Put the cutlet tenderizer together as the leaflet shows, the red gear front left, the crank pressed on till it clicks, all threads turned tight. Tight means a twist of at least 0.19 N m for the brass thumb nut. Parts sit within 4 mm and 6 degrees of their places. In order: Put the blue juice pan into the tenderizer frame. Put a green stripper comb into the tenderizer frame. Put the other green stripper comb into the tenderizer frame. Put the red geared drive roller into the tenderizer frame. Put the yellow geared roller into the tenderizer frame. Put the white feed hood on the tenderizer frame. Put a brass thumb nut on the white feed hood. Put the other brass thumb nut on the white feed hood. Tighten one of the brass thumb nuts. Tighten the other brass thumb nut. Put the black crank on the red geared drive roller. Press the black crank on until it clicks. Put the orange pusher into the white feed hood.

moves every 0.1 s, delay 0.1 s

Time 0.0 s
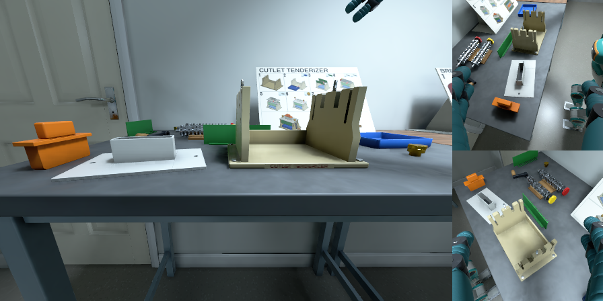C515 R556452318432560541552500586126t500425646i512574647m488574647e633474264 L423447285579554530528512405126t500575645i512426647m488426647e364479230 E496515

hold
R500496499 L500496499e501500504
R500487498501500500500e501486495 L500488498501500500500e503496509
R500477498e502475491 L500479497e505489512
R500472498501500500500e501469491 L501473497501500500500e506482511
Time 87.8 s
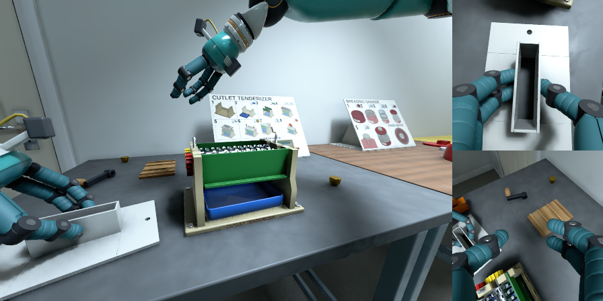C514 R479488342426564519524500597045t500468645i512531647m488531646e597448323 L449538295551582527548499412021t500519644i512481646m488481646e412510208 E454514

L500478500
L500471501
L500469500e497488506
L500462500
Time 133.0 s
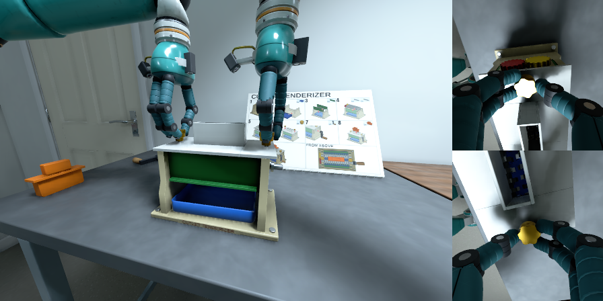C514 R522506314500600501541500591016t500483645i512518647m488514646e570449257 L479508326499600500541501591016t500517645i512484646m488483646e408464312 E529514

R500500500500504500500e498496500 L500499499500504500500
R499500500499522500500e497494499 L501499499500523500500i500510496
R499500500499542500500 L501499499500543500500t500485494i500511496m500512496
R499500500500550500500m500494498 L501499499500550500500
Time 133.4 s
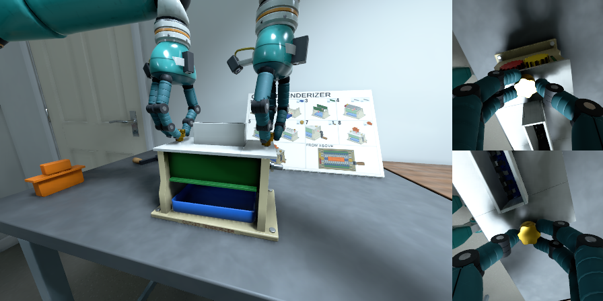C514 R521506314499600500560500580016t500483645i512518647m488514646e570448257 L479508326499600500560501580016t500517645i512484646m488483646e408464312 E529514

R499500500500547499500t500509496i500492497m500495498 L501499499500547500500t500488495i500508497m500509497
R499500500500530500500t500503499i500497499m500498499 L501499499500530500500t500496499i500503499m500503499
R500500501500509500500t500499500i500501500m500501500 L500499500500509500500t500501500i500499500m500499500
R501500500500480500500t500498500i500502500m500502500e500499500 L499500500500481500500t500502500i500498500m500498500
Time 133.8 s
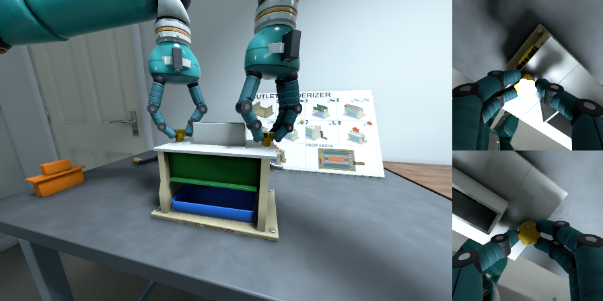C514 R521506314499600500593500537018t500482645i512518647m488514646e569447257 L479508325499600500593501538017t500517646i512484646m488482647e408466313 E529514

R501500500500457500500t500497500i500504500m500504500 L498500501500458500500t500503500i500497500m500497500e498494498
R501500500500447500500t500497500 L498500501500447500500t500503500i500497500m500497500
R501499500501445501500i500502500 L498499500500445500500
R502501500500445501500m500503500 L499501499500444500500t500502500i500498500
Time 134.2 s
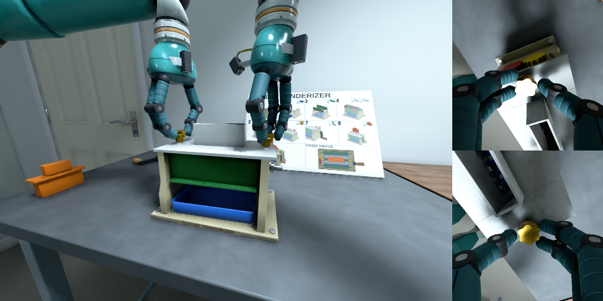C514 R521507314500600500555500584025t500478645i512522647m488518646e569448257 L479508326499600500554501584024t500521646i512481646m488479647e408464312 E529514

R502500501500445500500t500504500i500495500m500497501e502505501 L499500499501445500500t500495500i500504500m500505500
R501500501500447500500t500505500 L499500499501448500500
R500500501500453500500t500505500i500494500 L499500499500454499500t500495500m500505500
R500499501500471500500t500501499i500498499m500500499 L500499499500470499500t500496499i500501500m500502499
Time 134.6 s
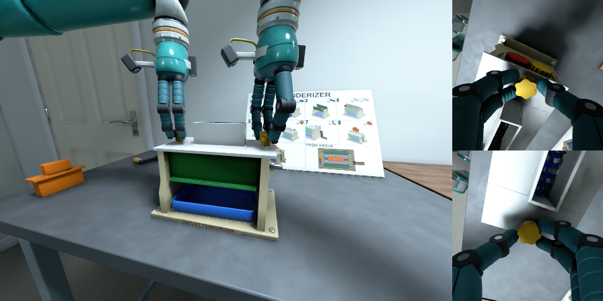C514 R522506315500600500479500598020t500481645i512520647m488516647e571451258 L478508325499600500479500598020t500519646i512483646m488481647e407463312 E529514

R500500500500492500500t500506498i500494498m500496498 L500500499500491500500t500491496i500505498m500508497
R500500499500520500500t500511495i500490496m500492497 L500500500500520500500t500486493i500509496m500512495
R500500498500543500500t500513495i500489496m500491497e501493498 L500500501499543500500t500485493i500510496m500512495e501500500
R499499498500553500500t500513495i500488496m500491497 L501499501499553500500t500484494i500510497m500514496
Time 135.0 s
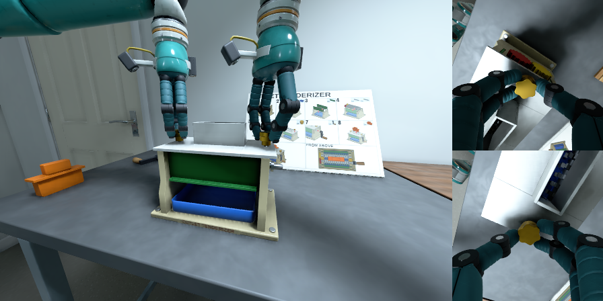C514 R522507315500600500483500599016t500483645i512519647m488514646e571452258 L478508325499600500482500598016t500517645i512485645m488482646e406463312 E529514

R498499499500555500500t500511496i500489497m500493498 L501499500500555500500t500485494i500509497m500514495
R498499499500555500500t500510497i500490497m500495499e497492499 L501499500500556500500
R498499500500555499500t500511496i500489497m500494498 L502499500500555500500
R498499500500553499500t500513495i500488496m500493497 L502499500500552500500
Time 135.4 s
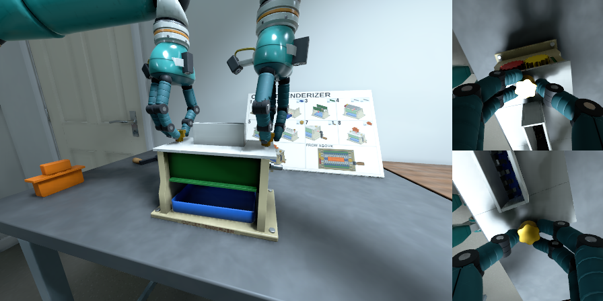C514 R522507314499600500560500580016t500483645i512518647m488513646e570449257 L479508326499600499560501580015t500517645i512486645m488482647e407464312 E529514

R499500501500547500500t500511496i500491497m500494498 L501499500500547500500t500488496i500506498m500510497
R499500501500529500500t500504499i500497499m500498499 L501499500500530500500t500496499i500502499m500503499
R500499501500508500500t500499500i500501500m500501500e499496500 L500499500500509500500t500501500i500499500m500499500
R501500501500480500500t500498500i500502500m500502500 L499500500500480500500t500502500i500498500m500498500
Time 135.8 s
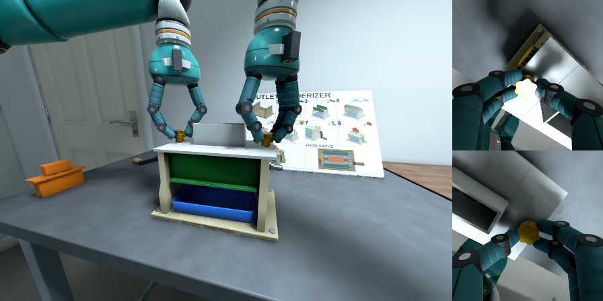C514 R521507314500600500593500537017t500482645i512519647m488514646e569447257 L479508326499600500593501537017t500517646i512485646m488481647e408466313 E529514

R501500501500457501500t500497500i500503500m500503500 L499500500501457500500t500503500i500497500m500497500e499495499
R501500500500447501500t500497500i500504500m500504500 L499499500501447500500t500503500i500497500m500497500
R501500500501445500500i500502500e502505500 L499500499500445500500
R502501500501445500500m500504500 L498501499500444500500
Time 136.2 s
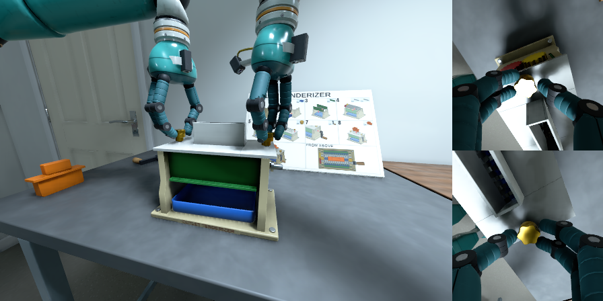C514 R522506314499600500555500584024t500479646i512522647m488517646e570448257 L479508326499600500554500584024t500521646i512482646m488478647e407464312 E529514

R501499501500445500500t500505500i500494500m500497501 L498500499500445500500t500495500i500502501m500505500
R501501501500448500500 L499500499500448500500t500494500i500503501m500506500
R501500501500453500500t500505500i500494499e501503501 L500500499500453500500i500504501m500506500
R501500500500470500500t500503499i500497499m500499499 L500500499500470500500t500496498i500501499m500503498
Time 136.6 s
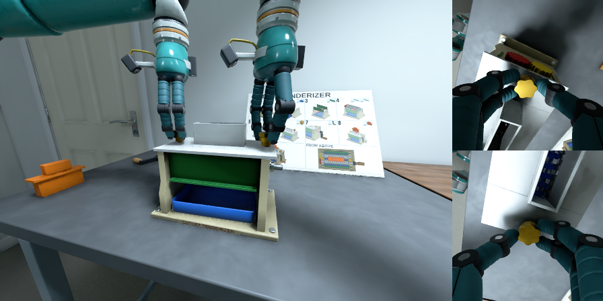C514 R522507315500600500479499598019t500481646i512519647m488516647e571452258 L478508325499600500479500598019t500518646i512483647m488481647e407463312 E529514

R500500500500492500500t500508496i500492497m500495497 L500500499500492500500t500491496i500505498m500507497
R499499499500520500500t500514494i500487495m500491496 L500499500500520500500t500486494i500508497m500510496
R499499499500543500500t500514494i500486495 L500499501500543500500t500485494i500509497m500511496e499498499
R499499499500553500500t500510496i500490496m500494498 L501499501500553500500t500485494m500512496
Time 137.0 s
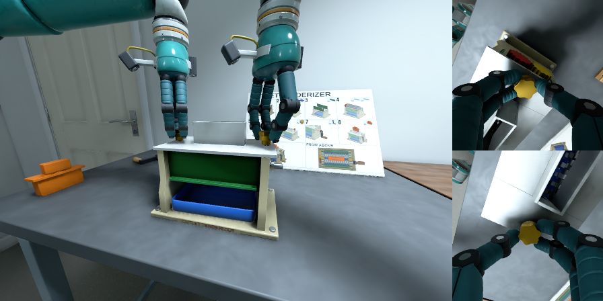C514 R522506315500600500483500599016t500483645i512519647m488514645e571451258 L478508325499600500482500598016t500517645i512485646m488482647e407463312 E529514

R498499499500555500500i500490497m500495499e498492498 L501499500500555500500t500484493i500510496m500514495
R498499499500555500500t500511496i500489497 L501499500499556500500
R498499500500555500500t500513495i500488496m500494498 L501499500499555500500
R498499500499553500500t500515494i500487495m500493497e496492499 L501499500500552500500
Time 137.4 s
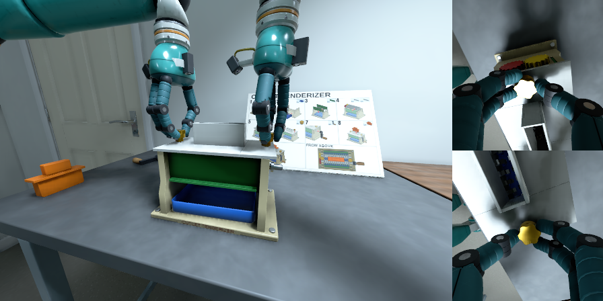C514 R522507314499600501560500580016t500483645i512518647m488513646e570449257 L479508326499600500560501580015t500516645i512486646m488482646e407464312 E529514

R499499501499547500500t500512496i500490497m500494498 L501499500500547500500t500488496i500507498m500510497
R499499501500530499500t500504499i500496499m500498500 L501499500500530500500t500496499i500502499m500504499
R500499501501508500500t500499500i500501500m500501500 L500499500500508500500t500501500i500499500m500499500
R501499501501480500500t500498500i500502500m500502500 L499499500500480500500t500502500i500498500m500498500
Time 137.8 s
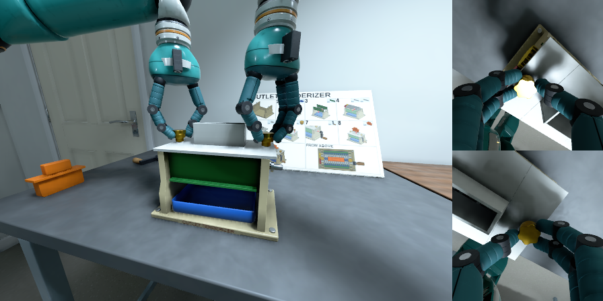C514 R521507314500600500593500537017t500482645i512519647m488514646e569446257 L479508326499600500593501537017t500517646i512485646m488481647e408465313 E529514

R501500501500457500500t500497500i500503500m500503500 L499499500500457500500t500503500i500497500m500497500
R501500500500447500500t500497500i500504500m500504500e502506501 L499500500500447500500t500503500i500496500m500497500
R502501500500445501500i500502500 L498500499500445500500
R502500500500445500500t500499500m500503500 L498500499500445500500t500502500i500497500m500500499
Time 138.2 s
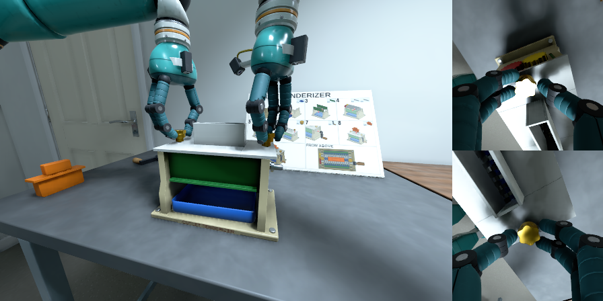C514 R522506314499600501555500584024t500478646i512522647m488517646e570448257 L479508326499600500554501584024t500521646i512481646m488478647e408464312 E529514

R501500501500445500500t500505500i500494500m500497501e501506501 L499500499500445500500t500495500i500503501m500505500
R501500501500447500500 L499500499501448500500
R501500501500453501500t500505500i500493499m500496500 L499500499501454500500i500505500m500505500
R500500500500470501500t500503499i500495498m500498499 L500500499500470500500t500496499i500502499m500502499
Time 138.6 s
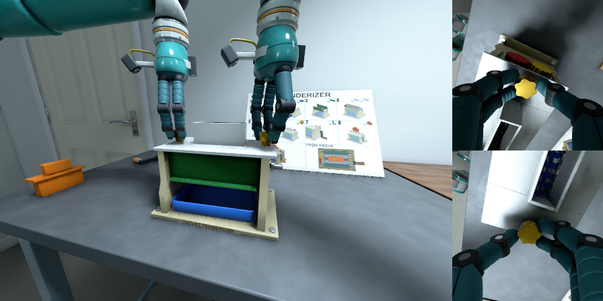C514 R522506315500600500479500598019t500482646i512520648m488516647e571451258 L478508325499600500479500598020t500519646i512483647m488480647e407463312 E529514

R500500500500492500500t500509496i500492496m500495497 L500500499500491500500t500491496i500505497m500508497
R500500499500520499500i500491496m500495497e499494499 L500500500500520500500t500486494i500509497m500512496
R499499499500543499500t500509496m500495498 L501499501499543500500t500490496i500506498m500509497e500499500
R499498499500553500500i500491497 L501499501499553500500t500490496m500509497
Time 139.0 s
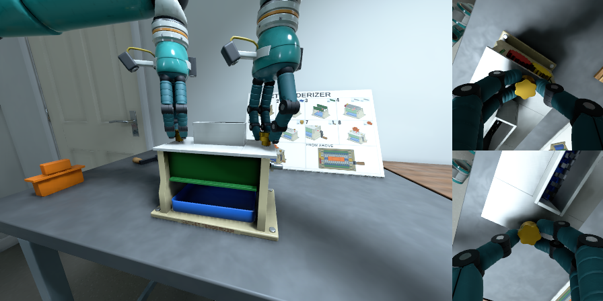C514 R522507315500600500483500599016t500483645i512519647m488514645e571452258 L478508325499600500483500598016t500517645i512486646m488481647e407463312 E529514

R499499499500555500500t500510496i500490497m500495498 L501499500500555500500t500489495i500506498m500510496
R499499499500556500500 L501499500500556500500t500487494i500507497m500511496
R499499500500555499500t500509496i500491497e497491498 L502499500500555500500t500485494i500508497m500512496
R499499500500552499500m500496499 L502499500500552500500t500484493i500508497m500513495
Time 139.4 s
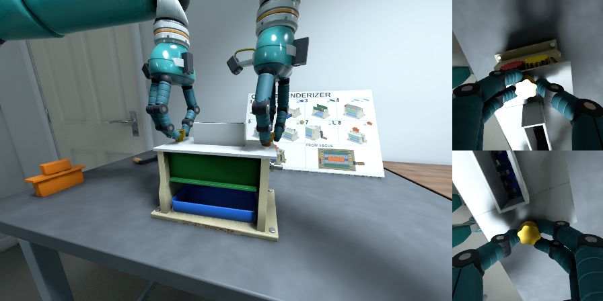C514 R522507314499600500560500580016t500483645i512518647m488514645e571450257 L479508326499600500560501580016t500517645i512486646m488482646e407464312 E529514

R499499500500547500500t500508497i500493498m500497499 L501499500500547500500t500488496i500506498m500510497
R499499500500530500500t500503499i500498499m500499500 L501499499500530500500t500496499i500502499m500503499
R500499500500509500500t500499500i500501500m500501500 L500499499500508500500t500501500i500499500m500499500
R501499500500480500500t500498500i500502500m500502500 L499499500500480500500t500502500i500498500m500498500
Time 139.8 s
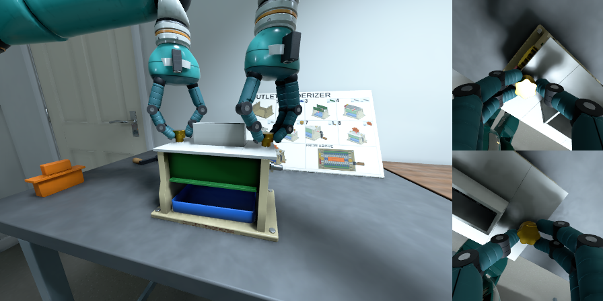C514 R521507314500600500593500537017t500482645i512519647m488514646e569447257 L479508326499600500593501537017t500517646i512485646m488481647e408465312 E529514

R501499500500457500500t500497500i500503500m500504500e502503500 L499499500500457500500t500503500i500497500m500497500
R501500500500447500500i500503500 L499500500500447500500t500503500i500497500m500497500
R501500500500445500500 L499500499500445500500i500497500m500499500
R502500501500444501500t500499500i500501500m500503500e502506501 L498500499500445500500
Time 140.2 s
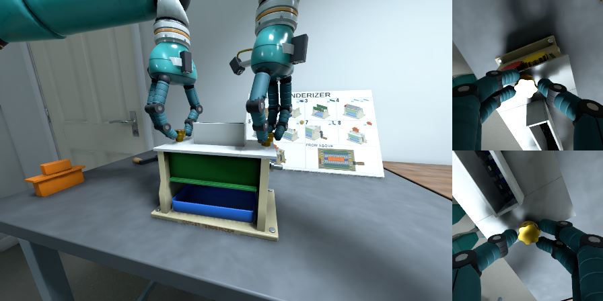C514 R522506314500600500555500584024t500479645i512522647m488518646e570448257 L479508326499600500554501584024t500521646i512482646m488478647e408464312 E529514

R501500501500445501500t500504500i500495500m500498501 L498500499500445500500t500495500i500503501m500505500
R501500501501448500500 L499500499500447500500t500494500m500506500
R500501501501453500500t500504500i500495500 L500500499500453500500e499494499
R501500501500470500500t500502499i500497499 L500500499500471500500t500496498i500501499m500502499
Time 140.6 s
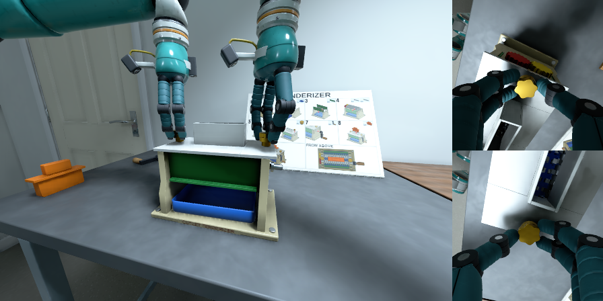C514 R522507315500600501479499598020t500481645i512520647m488517647e571451258 L478508325499600500478500598019t500519646i512484647m488481647e407463312 E529514

R500500500500492500500t500508497i500493497m500495498 L500500499500492500500t500491496i500505498m500507497
R500499499500520500500t500513494i500489495m500491496e499495499 L500499500500520500500t500490496i500505498m500508497
R500499499500543500500t500515494i500487495m500490496 L501499501500543500500t500490496i500505498m500509497
R499499499500553500500t500515494i500487496 L501499501500553500500t500489496i500505498
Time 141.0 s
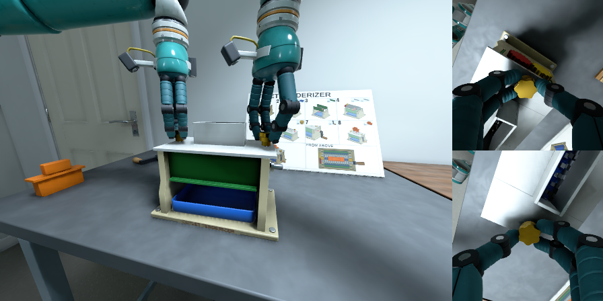C514 R522507315500600500483500599016t500483644i512518646m488514645e571452258 L478508325499600500483500598017t500517645i512485646m488481647e407462311 E529514

R499499499500552500500e498492499 L501499501500551500500t500488495i500507497m500511496
R499499499500533500500t500510496i500491497m500497499 L501499500500533500500i500506499m500510497
R500499500500512500500i500490497m500496499
Ri500491497m500497499 L500499500500502500500
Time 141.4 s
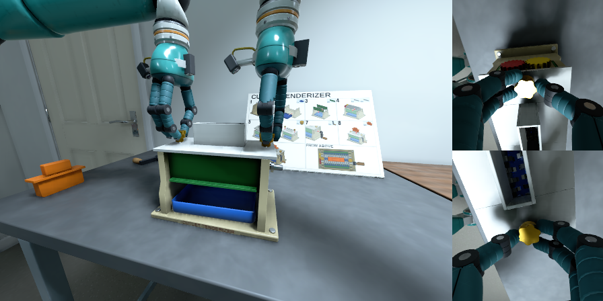C514 R522507314499600501541500591016t500483645i512518646m488514645e571449257 L479508326499600500540501592016t500517645i512486646m488482647e407464312 E529514

Rm500496499 Li500505498
Rt500512495i500489496m500495498 Lt500489496
Rt500510497i500491497m500496499
Rt500512495i500489496m500495498
Rt500513495i500488496m500494498
Rt500510496i500491497m500497499 L500498499
Rt500512495i500489496m500496498
Rt500511496i500490497m500496499
Rt500513495i500489496m500495498
Rt500514494i500488496m500494498
R500499500500513500500t500515493i500487495m500493497 L501499500500512500500
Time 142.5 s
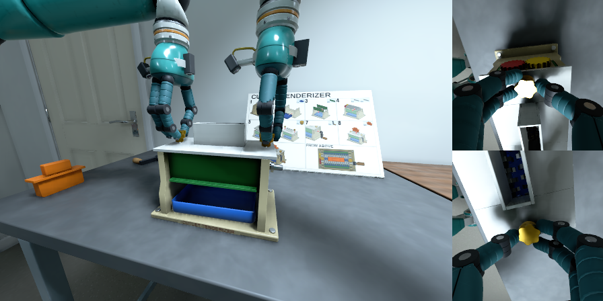C514 R522507314499600501541500591016t500483645i512518646m488513645e571449257 L478508326499600500540501591016t500517645i512486646m488482647e407464312 E529514

R499499500499534500500t500515494 L501499500500534500500
R499499500499548500500 L502498500500548500500
R499499500500551499500e497491499 L502499500500550500500
R499499500500540499500t500508497i500493498m500497499 L501499500500539500500t500494498i500502499m500505498
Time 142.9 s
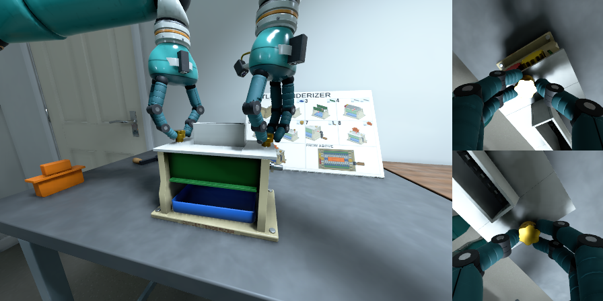C514 R521507314499600500580501560015t500483645i512518646m488513645e570449257 L479508326499600500580501560016t500517645i512486646m488481647e408465312 E529514

R500499500500521500500t500501500i500500501m500500501 L501498499500520500500t500501500i500501500m500501500
R501499500500495500500t500499500i500502500m500502500 L500498499500495500500t500502500i500499500m500499500
R501500500500467500500t500497500i500503500m500502500 L499499500500468500500t500503500i500497500m500497500
R501500500500450500500t500498499i500503499m500503499e502506501 L499500500500450500500t500503500i500496500m500496500
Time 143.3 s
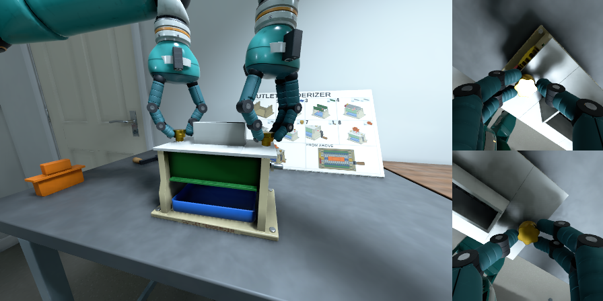C514 R521506314500600500588500548019t500481646i512519647m488515646e570447257 L479507326499600500588501548020t500519646i512484647m488480647e408465313 E529514

R502501500500445501500 L499501500500445500500t500503500
R502500500500445501500i500501500 L498500499500445500500i500496500m500499500e498494498
R501500501500445500500t500499500m500504500 L499500499500445500500
R500499501501446500500t500503501i500496501m500498502e500503500 L499499499500446500500t500494500i500505500m500507499
